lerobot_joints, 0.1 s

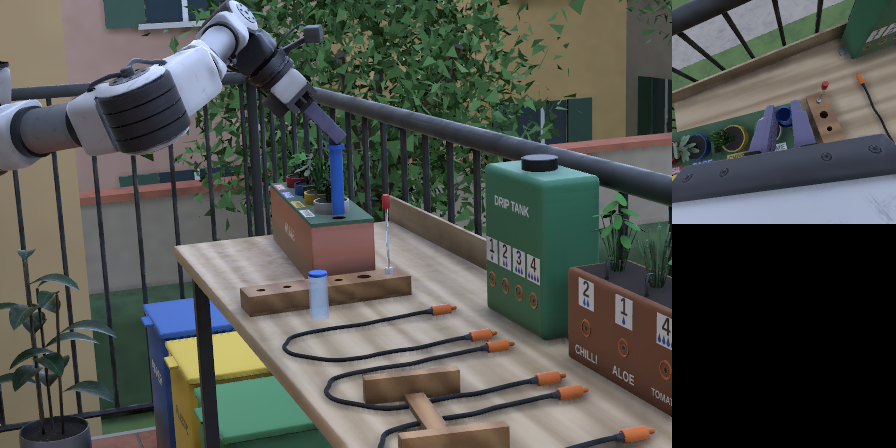R joints 57 97 -72 123 -114 87 70, 773 20 239, 67 -6 -74, -9 -100 0, 19. Torso joints 641. Base. Camera 341 -1628 467, 24 95 -21, 96 -26 -5
{"j1.pos": 57.2, "j2.pos": 97.0, "j3.pos": -72.0, "j4.pos": 122.6, "j5.pos": -114.0, "j6.pos": 87.1, "j7.pos": 70.2, "grip.pos": 17, "t1.pos": 640.9, "forward.pos": 0.0, "left.pos": 0.0, "turn_left.pos": 0.0}

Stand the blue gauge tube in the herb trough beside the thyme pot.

{"j1.pos": 57.2, "j2.pos": 96.6, "j3.pos": -72.7, "j4.pos": 122.9, "j5.pos": -114.7, "j6.pos": 86.8, "j7.pos": 70.4, "grip.pos": 13, "t1.pos": 640.9, "forward.pos": 0.0, "left.pos": 0.0, "turn_left.pos": 0.0}
